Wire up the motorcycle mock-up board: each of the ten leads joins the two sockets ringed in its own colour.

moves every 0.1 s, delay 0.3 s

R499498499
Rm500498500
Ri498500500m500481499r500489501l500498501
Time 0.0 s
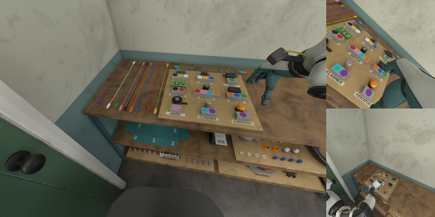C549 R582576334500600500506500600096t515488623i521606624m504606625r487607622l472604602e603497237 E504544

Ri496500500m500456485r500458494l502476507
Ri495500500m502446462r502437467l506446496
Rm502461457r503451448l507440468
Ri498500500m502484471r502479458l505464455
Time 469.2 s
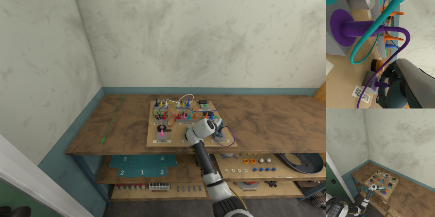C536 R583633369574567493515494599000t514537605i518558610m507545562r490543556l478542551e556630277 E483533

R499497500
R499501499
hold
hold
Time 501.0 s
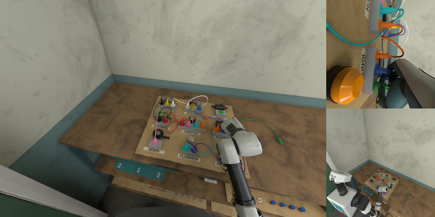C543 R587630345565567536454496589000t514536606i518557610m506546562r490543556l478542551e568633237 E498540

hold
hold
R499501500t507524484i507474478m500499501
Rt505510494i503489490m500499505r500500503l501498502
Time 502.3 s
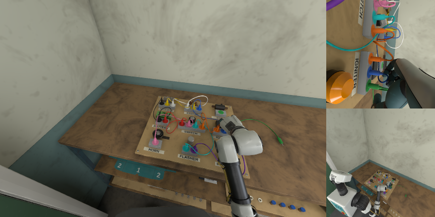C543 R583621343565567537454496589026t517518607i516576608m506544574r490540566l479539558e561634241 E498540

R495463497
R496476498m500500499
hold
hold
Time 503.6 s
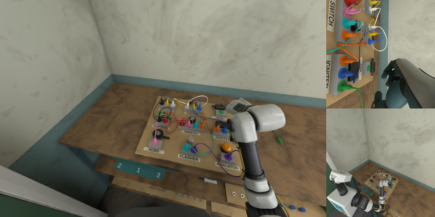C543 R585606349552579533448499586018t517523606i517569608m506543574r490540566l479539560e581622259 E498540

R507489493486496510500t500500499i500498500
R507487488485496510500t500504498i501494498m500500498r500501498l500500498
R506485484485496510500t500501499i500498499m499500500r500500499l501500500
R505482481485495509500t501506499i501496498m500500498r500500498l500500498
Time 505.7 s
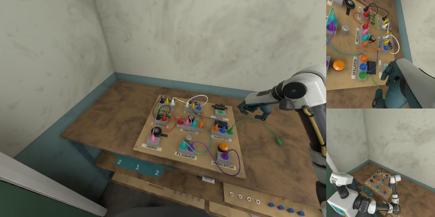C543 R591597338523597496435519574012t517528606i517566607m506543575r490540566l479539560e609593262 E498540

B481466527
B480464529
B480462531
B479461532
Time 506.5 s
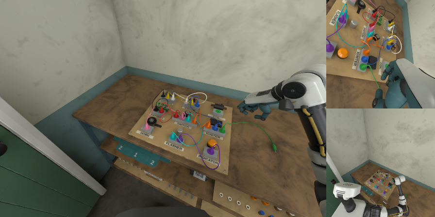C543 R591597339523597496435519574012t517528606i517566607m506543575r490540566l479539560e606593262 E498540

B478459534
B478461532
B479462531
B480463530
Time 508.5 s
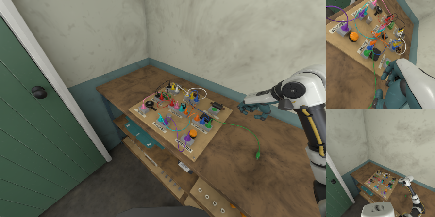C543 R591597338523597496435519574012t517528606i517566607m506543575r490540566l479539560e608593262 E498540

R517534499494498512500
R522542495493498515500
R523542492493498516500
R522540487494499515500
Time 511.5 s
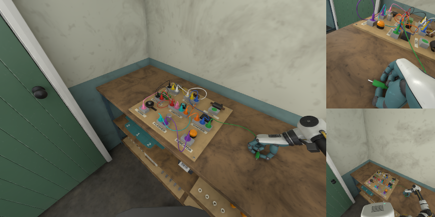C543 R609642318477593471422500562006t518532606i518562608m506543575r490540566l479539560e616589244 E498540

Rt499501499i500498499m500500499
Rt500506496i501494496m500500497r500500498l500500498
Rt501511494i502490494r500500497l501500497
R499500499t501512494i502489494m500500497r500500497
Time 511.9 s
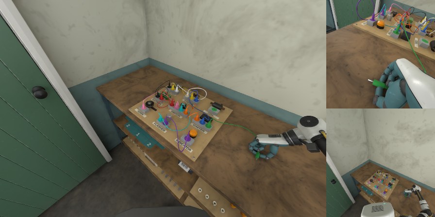C543 R608642318477593471422500562003t518533606i518557608m506543575r490540566l479539560e616589244 E498540

R499494499t501512495i502488495m500500497r500500497l501501497
R499487499m500500497r500500497
R499477499t501511495i502490495m500500497r500500497l500500498
R498470501501500499500t501507497i500493496m500500497r500500497l500500498
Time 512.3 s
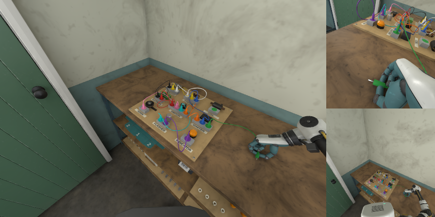C543 R608643318477593470422500562000t518535605i519557606m506543571r490540563l479539557e616588244 E498540

R495474515507499497500t501505497i499495497m500500497l500500498
R491481531514498495500i499495497m500500497r500501497l500501498
R489484540518497494500m500500497l500501498
R489483541518497494500t501505498m500501498
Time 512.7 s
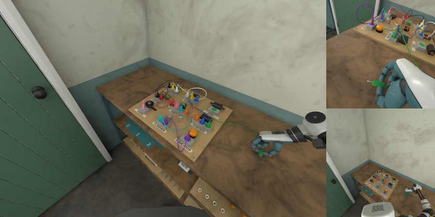C543 R608633319478593472422500562001t518534606i520556608m506543567r490540559l479540554e619582243 E498540

R488481540518497493500r499501499l500501499
R487480538518497493500t501506497i501493496m500501499
R487478538518498492500t501505498i501494497r500501499
R487477537517498492500r500501499
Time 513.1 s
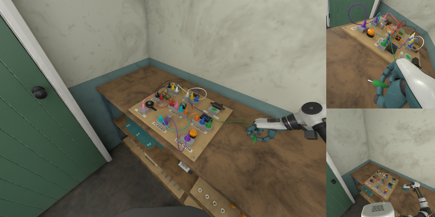C543 R604627336487599495419492558001t518534606i519557608m506544564r490541557l478541551e614589250 E498540

R486476537517497492500r500502499
R484475537518497492500t500506497
R483476537518497491500t500505498
R482478536517498491500
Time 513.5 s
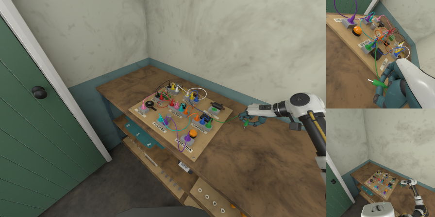C543 R600618354498598520415488552002t519534606i519557608m506545563r490542556l478542551e607595260 E498540

R480483535517498491500t501506497i501493496
R479489534517498490500t501505498i501494497
R477499534516499489500t501506497i501494496
R474508534515499488500
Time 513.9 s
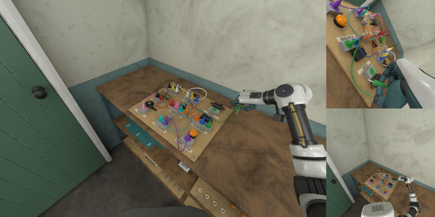C543 R593609371509589544412486545002t518534606i519557608m506545563r490543556l478542551e597601271 E498540

R472515531513499487500t501507497i502492496
R473519526512499488500t501509496i502491495
R482524515507499492500t501510495i502490494
R494526504503500497500t501511494i501489493
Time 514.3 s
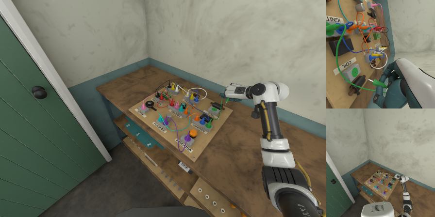C543 R583610388523573564409493540002t519534606i519557607m506545563r490543556l478542551e580609279 E498540

R500521499t500507497i500492496
R500514498t500505498i500495497
R499506499
hold
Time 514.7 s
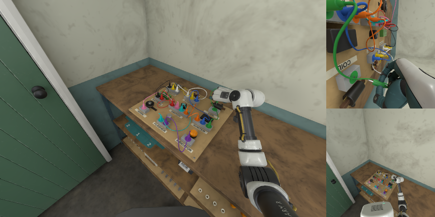C543 R579620392527567569408497539001t519535606i519556607m506545563r490543556l478542551e574614278 E498540

Ri501494497
hold
hold
hold
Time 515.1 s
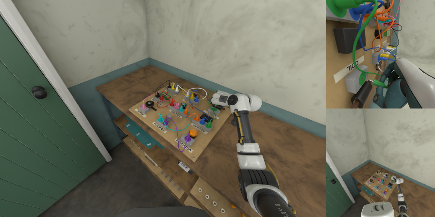C543 R579623393527567569408496539002t518534606i518557608m506545563r490543556l478542551e573614278 E498540

R499498498
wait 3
R500502499
R500507499
R500508499
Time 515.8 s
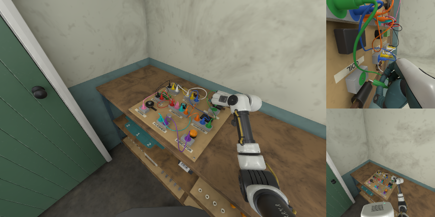C543 R579623392527567569408496539002t518534606i518557608m506545563r490543556l478542551e573614278 E498540

R499505499
R498502498
hold
R499500497t501506498i501492496
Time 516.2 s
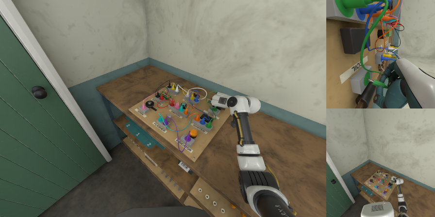C543 R579626392527567569408496539002t518534606i518557608m506545563r490543556l478542551e573615277 E498540

R500500496t502507497i502491495
R500501496t502509496i502490494
R499501496t502510495i502489493
R498501495t502512495i503488493
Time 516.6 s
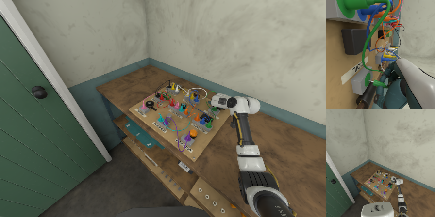C543 R579626392527567569408496539001t518534606i519557607m506545563r490543556l478542551e573616277 E498540

R497502494i503487492
R497502494
R497503494t502512494
R497504493
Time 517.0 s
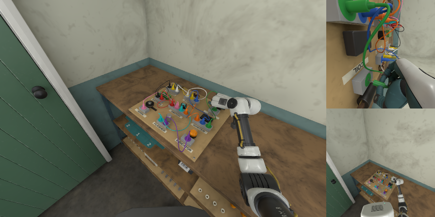C543 R579626391527566570408496539001t518535606i518557607m506545563r490543556l478542551e574616275 E498540

R497504493
R497501496
Rt501514493i503486492
hold
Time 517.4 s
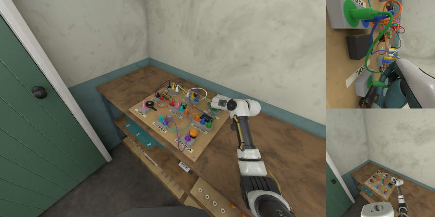C543 R578627389527567570408496539001t518535606i518557608m506545563r490543556l478542551e574618274 E498540

hold
hold
R500500498t503521487i505480486r500499501
R500503499t504527481i506475480
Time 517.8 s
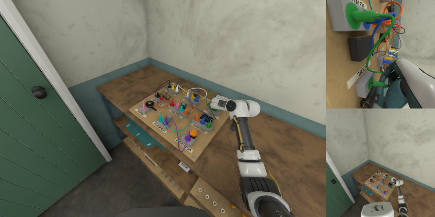C543 R578627389527567569408496539001t518535606i518557608m506545563r490543556l478542551e574618273 E498540

R500506499t504527480i506474479
R499508498t504527480r500501499
R499511498
R501512499i507473478
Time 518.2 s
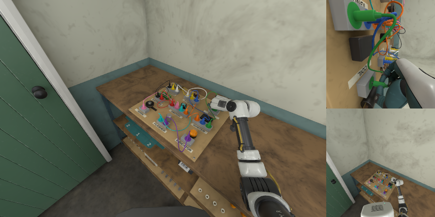C543 R578628389527566570408496539000t517536606i518557608m506545563r490542557l478542551e574618273 E498540

R501512500
R500512500
R498513500
R499514499
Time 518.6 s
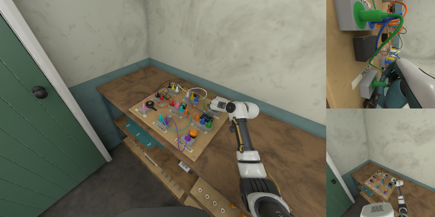C543 R578630389527566570408496539000t517536606i518558608m506545563r490543556l478542551e574618274 E498540

R500514498
hold
R499513500
hold
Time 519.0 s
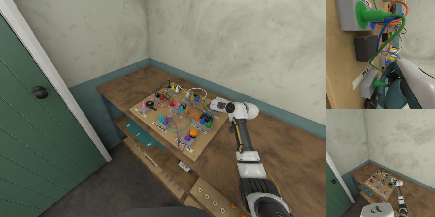C543 R578630389527566571408496539000t515537605i518559609m506545563r490543556l478542551e574619273 E498540

hold
R499506500
R498500500
R498496500
R498493499
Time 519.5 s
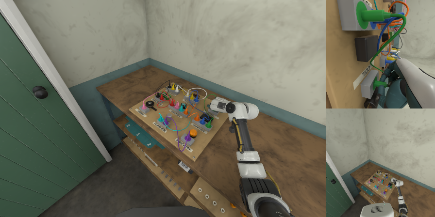C543 R578630389527566570408496539000t515537605i518558609m506545563r490543556l478542551e574618274 E498540

R498496499
R498499499t505524483i506473480
R498500499t505527480i507472477
hold
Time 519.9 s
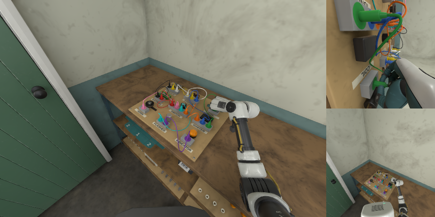C543 R578630388527567569408496539000t516537606i518558609m506545563r490543556l478542551e573618273 E498540

hold
Rt505524483i506475480m500500501r500499501
R498499499t503510494i503490491m500499505r500499502l501498502
R498498498t500490500i499509498m500501507r500499505l501497505
R498497497t499483501i498517499m500499509r500498506l501498507
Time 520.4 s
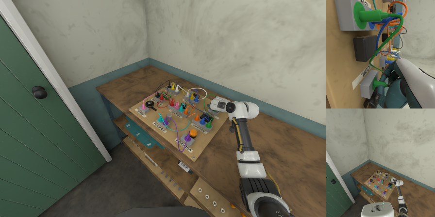C543 R578630389527567569408496539000t516537606i518558609m506545563r490543556l478542551e573618273 E498540

R497492493t499482502i497520500m500499507l500499506
R496485490i498510500l500500503
R495477487t501497500i499502500r500500502l500500502
R494468486
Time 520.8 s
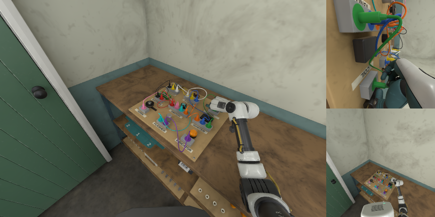C543 R577629387527567569408496539022t516522607i517573608m506543573r490541562l479539558e574619272 E498540

R495462488r500500502
R496459490r500500502
R496459492
R497462494
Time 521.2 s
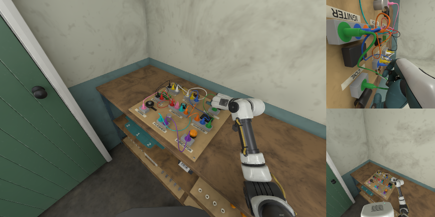C543 R575617382527567569408496539026t517518607i516576608m506543574r490541564l479539560e577618271 E498540

R498476497
hold
R499498499
hold
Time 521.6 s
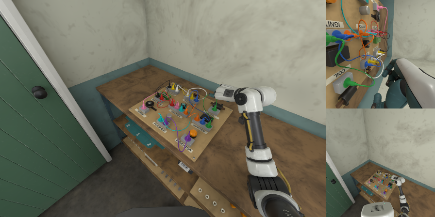C543 R575603380527567569408496539026t517519607i516575608m506543574r490541566l479539560e579614275 E498540

R503498498499500499500t499497500i499502500
R521499495495502497500
R540499491492505494500i500502500
R550498486490506492500
R551497484489506492500
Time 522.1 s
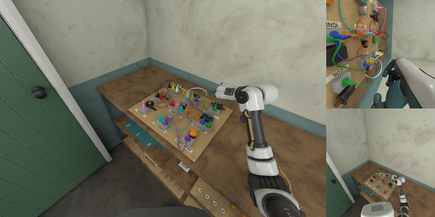C543 R578603379529568567409499540029t516517607i516577608m506543574r490541566l479539560e582612275 E498540

R550495482489507493500
R548495481489507494500
R548494478489507494500
R547492476488507494500
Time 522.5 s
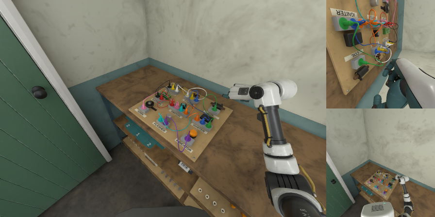C543 R600603373542574553413515547030t516516607i516578608m506543574r490541566l479539560e593604273 E498540

R544491473488507495500
R539490473489507495500
R523492482493505497500
R507496492
